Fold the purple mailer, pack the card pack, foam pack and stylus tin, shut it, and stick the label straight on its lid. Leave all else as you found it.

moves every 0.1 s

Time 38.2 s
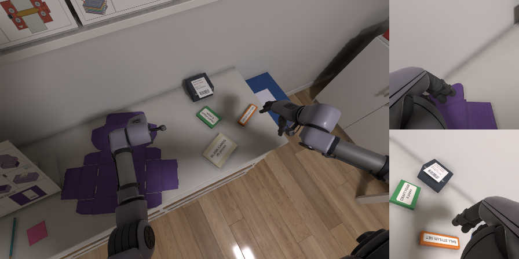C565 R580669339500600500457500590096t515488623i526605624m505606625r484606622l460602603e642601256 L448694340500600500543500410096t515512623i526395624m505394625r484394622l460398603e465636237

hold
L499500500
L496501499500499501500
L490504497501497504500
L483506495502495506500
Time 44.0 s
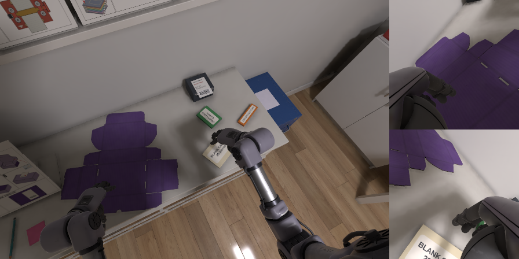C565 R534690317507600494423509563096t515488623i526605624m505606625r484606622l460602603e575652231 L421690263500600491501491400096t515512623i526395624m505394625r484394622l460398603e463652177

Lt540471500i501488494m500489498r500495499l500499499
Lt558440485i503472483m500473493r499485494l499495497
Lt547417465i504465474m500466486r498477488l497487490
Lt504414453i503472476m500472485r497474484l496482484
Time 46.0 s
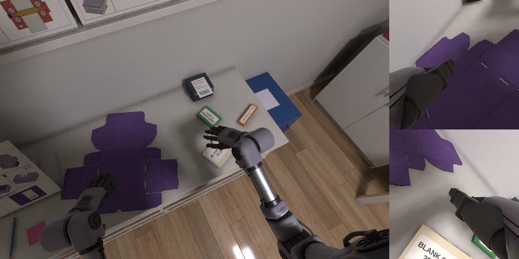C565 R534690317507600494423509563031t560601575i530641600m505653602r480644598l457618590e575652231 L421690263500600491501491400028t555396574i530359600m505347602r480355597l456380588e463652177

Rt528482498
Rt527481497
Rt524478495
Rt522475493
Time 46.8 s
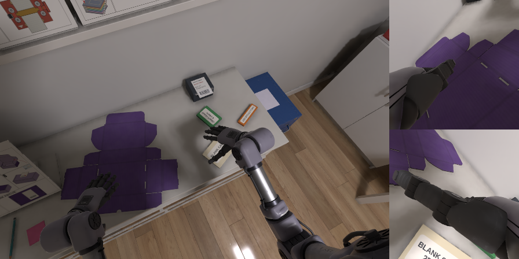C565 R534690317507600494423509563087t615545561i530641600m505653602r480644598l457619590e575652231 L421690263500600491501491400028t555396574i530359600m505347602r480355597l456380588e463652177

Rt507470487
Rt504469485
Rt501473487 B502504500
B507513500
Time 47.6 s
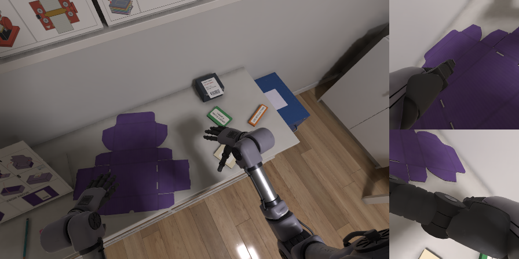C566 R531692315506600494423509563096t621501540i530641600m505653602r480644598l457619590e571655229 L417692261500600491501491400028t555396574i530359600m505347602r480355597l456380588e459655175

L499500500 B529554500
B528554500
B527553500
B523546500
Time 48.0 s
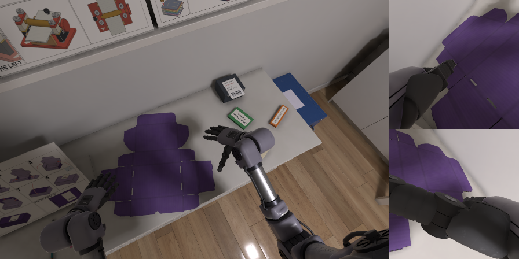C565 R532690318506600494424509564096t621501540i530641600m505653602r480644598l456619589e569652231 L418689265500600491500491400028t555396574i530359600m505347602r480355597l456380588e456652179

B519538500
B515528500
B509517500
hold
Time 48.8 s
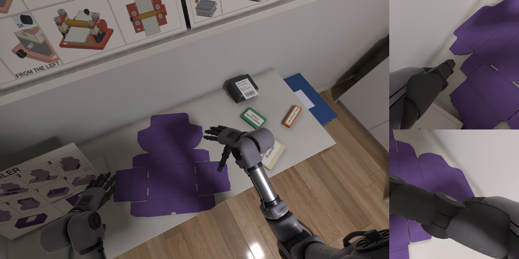C565 R532691313507600494424509564096t621501540i530641600m505653602r480644598l456619589e573653226 L419691260500600491500491400028t555396574i530359600m505347602r480355597l456380588e460653173

hold
hold
R500503500e500503500 L500503500e500503500
R500511500e500511500 L500511500e500511500
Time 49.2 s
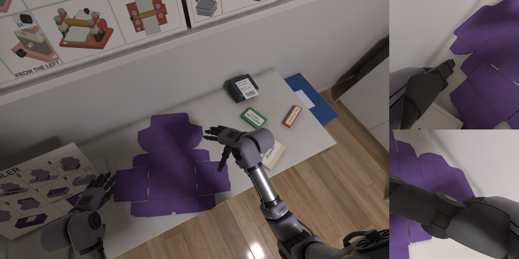C565 R532692313506600494424509564096t621501540i530641600m505653602r480644598l456619589e573653226 L419692260500600491500491400028t555396574i530359600m505347602r480355597l456380588e460653173

R500518500e500518500 L500518500e500518500
R500521500e500521500 L500521500e500521500
R500519500e500520500 L500519500e500520500
R500512500e500514500 L500512500e500514500
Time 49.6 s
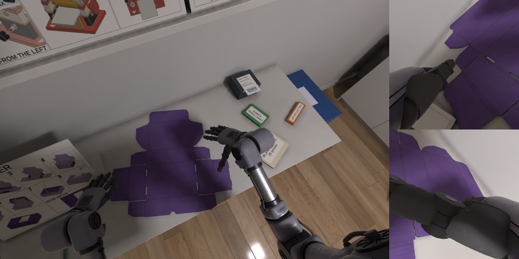C566 R533688317506600494425509565096t621501540i530641600m505653602r480644598l456619589e571650229 L418688265500600491498491400028t555396574i530359600m505347602r480355597l456380588e457650178

hold
hold
hold
hold
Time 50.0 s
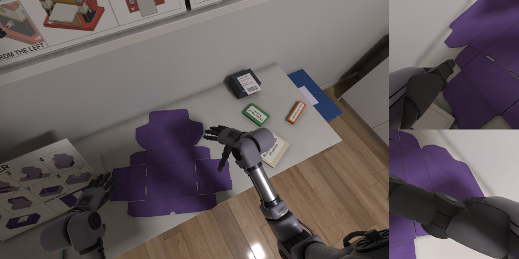C565 R530690316507600494423509564096t621501540i530641600m505653602r480644598l456620589e571653229 L417690262500600491501491400028t555396574i530359600m505347602r480355597l456380588e458653176

R503508487500505500500 L504509509
R506516473500511500500 L509517519
R508521465500514500500 L512522524
R509523463500515500500 L512524527l500498498
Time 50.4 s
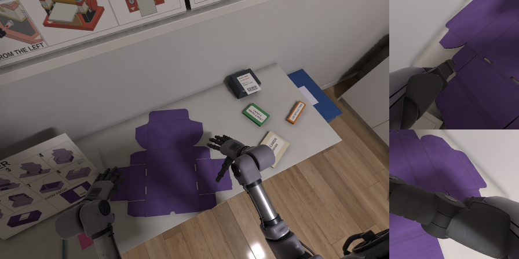C565 R533697304505600493435509575096t621501540i530641600m505653602r480644598l456620588e569651216 L420698270500600491501491400028t555396574i530359600m505347602r480355597l456380588e463653184

R508522463500514500500 L511524527
R508522465500513499500 L510523523l499498497
R506522475500510499500 L507520514l499498497
R503520486500506500500 L503517506
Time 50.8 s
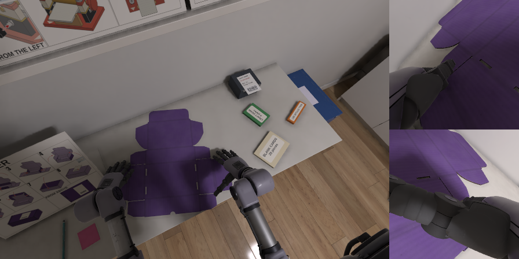C565 R536707291505600492449509586096t621501540i530641600m505653602r480644598l456620588e565646198 L424707279500600491501491400028t555396574i530359600m505347602r480355597l456379587e467652193

R501518494 L501515503l500499498
R500514498 L500512500
R500508501 L500507499l499498497
Rm500499502
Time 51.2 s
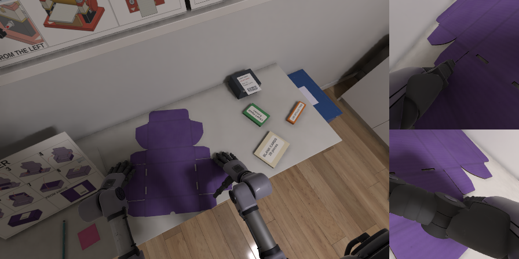C565 R536711291504600493450508586096t621501540i530642599m505654601r480644598l456620588e566646197 L424711279500600492501492400029t555396574i530358599m505345601r480355597l456380588e467652193

Li500498497
Rm500498503
R500502499 L500502498i500498497m500502502
R500501497 L501500492i500498496
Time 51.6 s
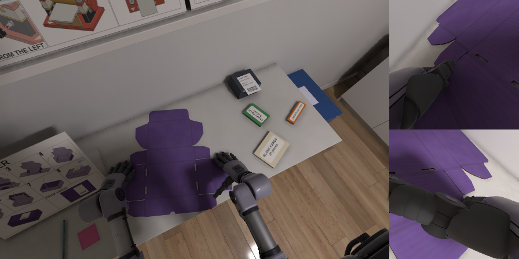C565 R536711291504600494450507586096t621501540i530642599m505655601r480644598l456620588e566645197 L424711279500600493501493400029t555396574i530358598m505345600r480355597l456379587e467652193

R500500494 L502497484i500498496m500503503
R501499492 L503498475i500498496l500499498
R501499492m500498502 L505499471i500500499l500498497
R502499493499498499500m500499501 L507500469
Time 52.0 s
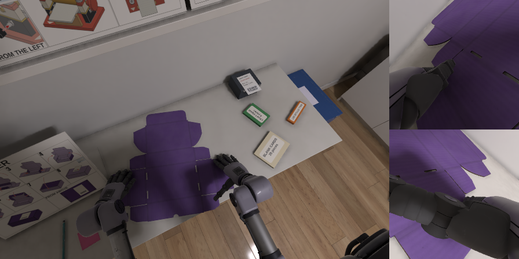C565 R536710288504600493450508586096t621501540i530642599m505654602r480644598l456620588e565644195 L426710268500600492501492400028t555396574i530359600m505347602r480355597l456379587e469653184

R504499493499496499500 L507501469
R506499493499495500500 L507501469i500497496m500501502
R508500493499494500500 L507500469
R509500493500494500500 L508500469i500497495m500501501
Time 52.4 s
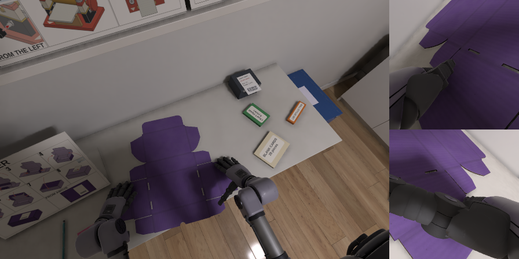C565 R539710285505600493443509582096t621500540i530641600m505654602r480644598l456620588e569644193 L429710255500600492501492400028t555396574i530359600m505347602r480355597l456379587e473651171

R509500493500493500500 L508501469m500501500
R509500493500493500500 L508501469
R509500494500493500500 L508501470i500498497m500501501
R508500493500493500500 L508501470
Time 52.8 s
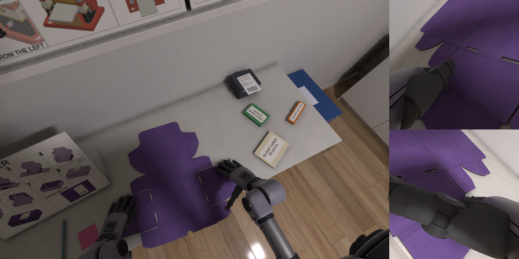C565 R543710282506600494436508576096t621500540i530641600m505654602r480644598l456620588e577642192 L432710243500600492501492400028t555396574i530359600m505347601r480355597l456379587e476648158

R508500493500493500500 L508500471
R507500493500493500500 L508500472m500502502
R507501493499493500500 L507501476
R505501494499494500500 L505501482m500501502
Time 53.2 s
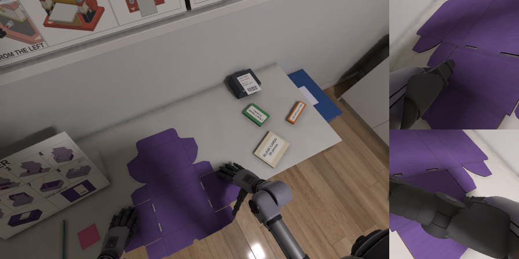C565 R546710279506600494428509569096t621500540i530641600m505654602r480644598l456620588e584640192 L435710231500600492501492400028t555396574i530359601m505347602r480355597l456379587e478642146

R504500496500496500500 L504500486
R503500496500497500500 L504501489i500497496
R503500496500496500500 L504501490
L502500494
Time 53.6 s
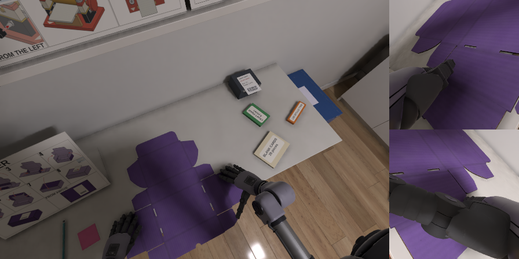C565 R548710277507600495423508564096t621500540i530641600m505654602r480644598l456620588e587639192 L437710226500600492501492400028t555396574i530359600m505346602r480355597l456379587e479640141

hold
hold
hold
hold
Lm500501501
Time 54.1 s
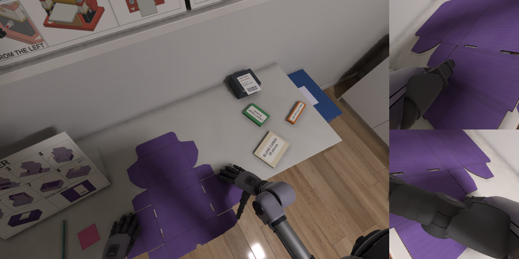C565 R548710277507600495423508564096t621500540i530641599m505654602r480644598l456620588e588639192 L437710225500600492501492400028t555396574i530359600m505347602r480355597l456379587e479639141

R500493500 L501495499
R500479501 L503485498500501500500m500501500
R498477508499496502500 L511484494503503499500m500500499
R495488520498489506500 L522495488507506499500m500499499
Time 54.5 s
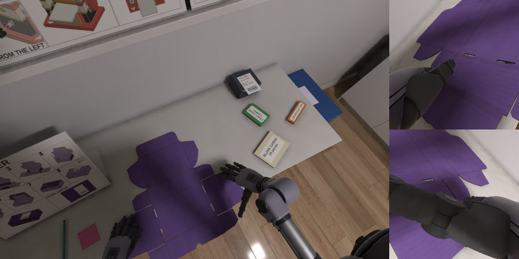C565 R546703280504600494420507560096t621500540i530642599m505653602r480644598l456620588e590639194 L441705223500600495497495400027t555396574i530359600m505348603r480355597l456379587e480637139

R494498528498485508500 L529504484509509498500m500499499
R494504530498484508500 L531507483510510498500
R491506531498484509500 L529508482510509498500
R492506532498484510500 L531509482510509498500
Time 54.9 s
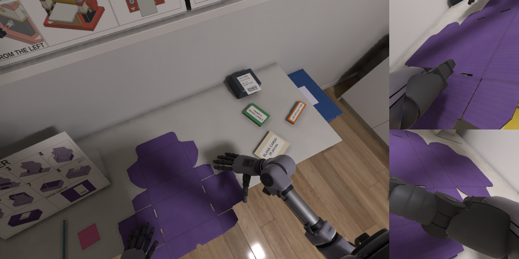C565 R543705293494599491408498538096t621500540i530642599m505653602r480644598l456620588e601642215 L454708216503600509483510402028t555396574i530359600m505347602r480355597l456379587e486629129

R493506532498483510500 L532509482510510498500
R493506531498484509500 L530509483510510498500
R492506531498484509500 L527510484509509497500
R492505532498484509500 L523513486508507497500
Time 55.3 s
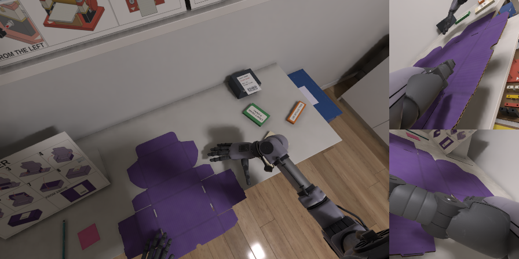C565 R539707306483597485402485514096t621500540i530642599m505653602r480644598l456620588e600644237 L467712210507597522470523408028t555396574i530359600m505347602r480355597l456379587e486622123

R492505532498484509500 L516515491506505498500
R491506532498484509500 L508516495
R492506530498485508500 L502516499
R493505528498486507500 L500516500
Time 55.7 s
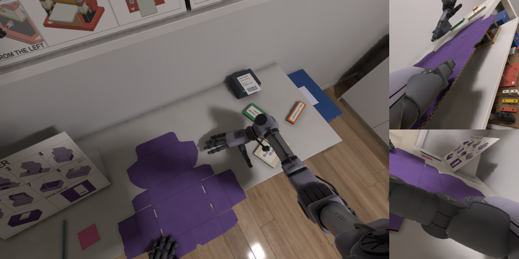C565 R535710319475594477404472491096t621500540i530642599m505653602r480644598l456620588e588645259 L471719208509596526468527409028t555396574i530359600m505347602r480355597l456379587e484623123

R494507518499490505500 L500512500
R494510507
R496514499 Lr500501501
R496514497500500499500 Lm500501502
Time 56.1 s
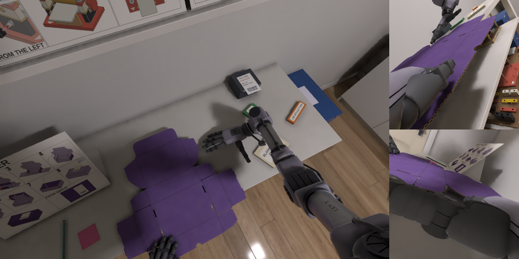C565 R533714322473593475406469485096t621500540i530642599m505653602r480644598l456620588e578643270 L471721208509596527468528410029t555396574i530359600m505345600r480354596l456379587e482624124

R494513497 Lr500502502
R492512496 Lm500502503r500502503
R487508494 Li500497496m500503503
R484503493 Lr500503503
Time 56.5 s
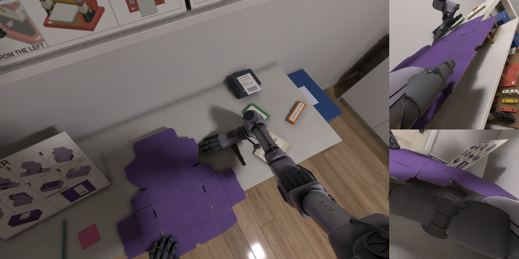C565 R528719320474593475406469485096t621500540i530642599m505653602r480644598l456620588e574643270 L471721208510596527468528410029t555396574i530359600m505345601r480354597l456379587e482624124

R482501492 Li500498497m500503503r500504504
R481501491 Lr500503503l500498498
R481501490 Lm500503503
R481500491
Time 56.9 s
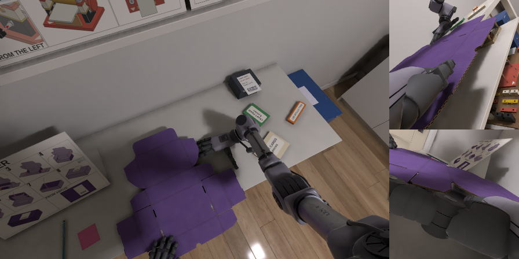C565 R521719317474593475406469485096t621500540i530642599m505653602r480644598l456621587e570646265 L471721208510596527467529410028t555396574i530359600m505346601r480355597l456378585e482624124

R481500491 Lm500503504l500498498
R481500491
R482500491
R481500491 Lr500503503
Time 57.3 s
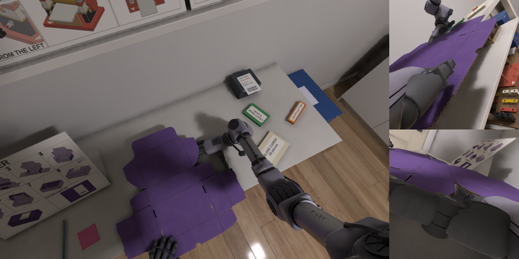C565 R512719312474593475406470485096t621500540i530642599m505653602r480644598l456621588e566648261 L471721208509596527467528410028t555396574i530359600m505346602r480355597l455377584e482624124

R485500493
hold
Lm500502502
hold
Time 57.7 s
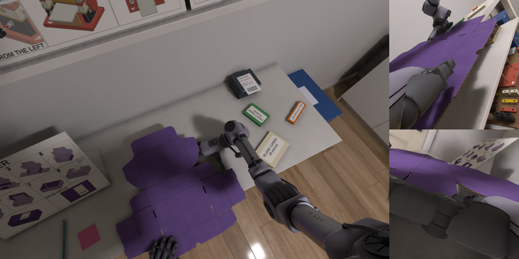C565 R509719311474593475406469485096t621500540i530642598m505653602r480644598l456621588e563648260 L471721208510596527467528410028t555396574i530359600m505347602r480356598l455377584e482624124

hold
L499492499
L499483500
L500481504m500500499r500499500
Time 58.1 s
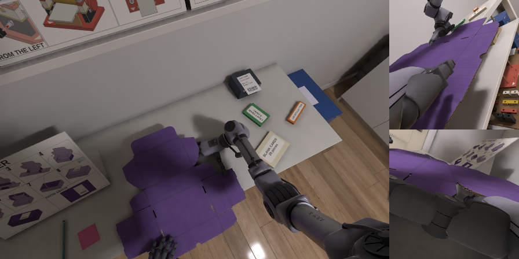C565 R509719311474593475406469485096t621500540i530642598m505653602r480644598l456621588e564648260 L470717208509596526467528410027t555396574i530359600m505348604r480358600l455377584e483623122

L500483510m500498498r500498498
R500500500 L498490520500500500500
L497497528
L497501533r500501500
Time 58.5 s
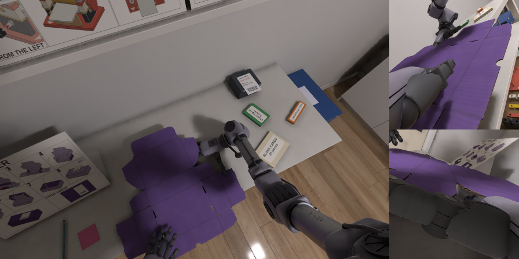C565 R509719311474593475406469485096t621500540i530642599m505653602r480644598l456621588e564648260 L470713218509596526467528410028t555396574i530359600m505346602r480358602l455377584e488625127

L498502532r500501500
L498504529r500496495
L498507524
L499513514
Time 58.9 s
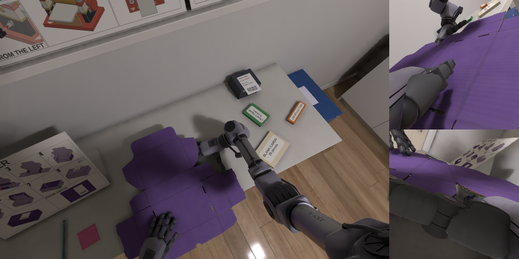C565 R509719311474593475406469485096t621500540i530642599m505653602r480644598l456621588e564648260 L469715230510596526467528410028t555396574i530359600m505346602r480358601l455377584e491633138

L499519505
L500522500m500500499
R499499502 L500522499r500498497
R495495510502499501500 L500517499i500500499m500502503
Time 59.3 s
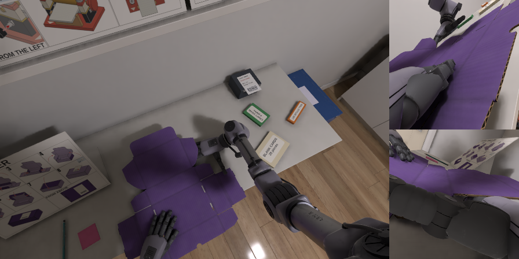C565 R509719312474593475406469485096t621500540i530642599m505653602r480644598l456621587e563648260 L469722231510595530468532411033t555396574i531354594m505343597r480353594l455377584e487636140

R492489517504499501500 Li500504504m500502503
R495479511505499500500 L501509498i499504504m500504505r500504504
R501472499505498499500 Li499505505m500504506r500504504
R507473487504498499500 Li499505505m500506507r501505504
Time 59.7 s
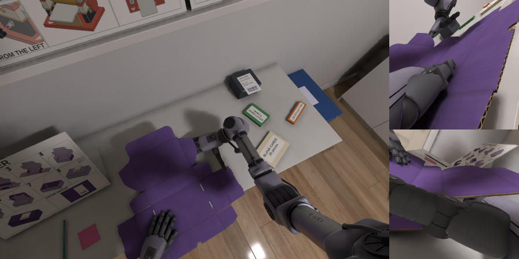C565 R507710314475595482406471480096t621500540i530641600m505653602r480644598l456620588e564649259 L468722231510594531468533411033t555396574i531354594m505342597r480353594l455377584e486636139

R509477481504498499500 Li499506505m500506508
R511484475505498499500 Lm500508509r500503501
R513490471505497499500 Li499505503m500509510r500504503
R515496469506497498500 L502508496i500504503m500510511l500501500
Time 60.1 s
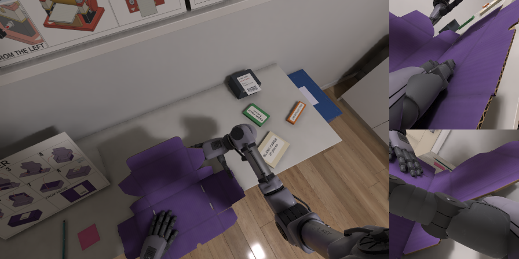C565 R512703304477597488406474476096t621500540i530642599m505653602r480644598l456620588e571651246 L468722231511595531468533411033t555396574i531354592m505342596r480353592l455377584e486636140

R516500469506497498500 Li499505505m500509510r501504505
R516503468505497497500 Lm500510511r501504506
R516505470504498496500 Li499505506r501505506
R515506470503499495500 Li499505507r501505506
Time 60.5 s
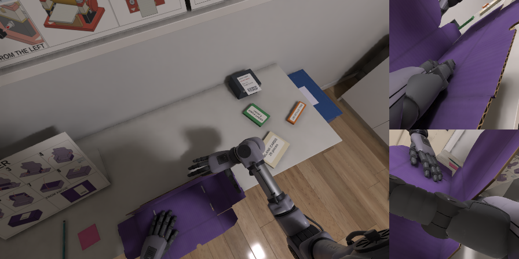C565 R519704292481598495406481472096t621500540i530643597m505653602r480644598l456620588e578652232 L468722231510594531468533411032t555396574i531355592m505343597r480353593l456378586e486636140

R515508470502499494500 Li499506507m500510511r501505507l500500499
R514513473502499493500 Li499506508m500511512
R512516476502499494500 Lr501506507
R508512485501499496500 Li499506508m500511513r501505505l500500498
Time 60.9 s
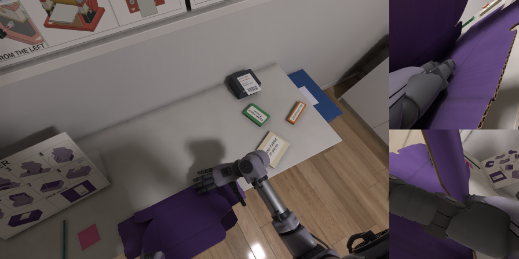C565 R524708282488599497405488473096t621500540i531645595m505653602r480644598l456620588e579651220 L468722231510594532468533411031t555396574i531355594m505344598r480354595l456379586e486636139

Lm500512513r501505506l500499497
R503505495 Li499506508m500513514r501506507l500498496
Li499507508m500515515l499498495
R502503497 Li499507509m500515515l499497494
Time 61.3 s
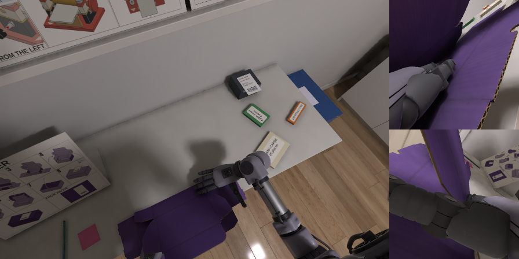C565 R524708282488599496404488473096t621500540i531646594m505653602r480644598l456620588e580650219 L469722231511594532468534412031t555396574i530355595m505345599r480354596l456378586e485636139

R497497507500497500500 Li499508509m500515515r501506507l500498497
R491490519500497503500 Lm500516516l500499498
R487491528500498505500 Li499509509r501506507
R486496528499499505500 Lm500516516r501506507l500499499
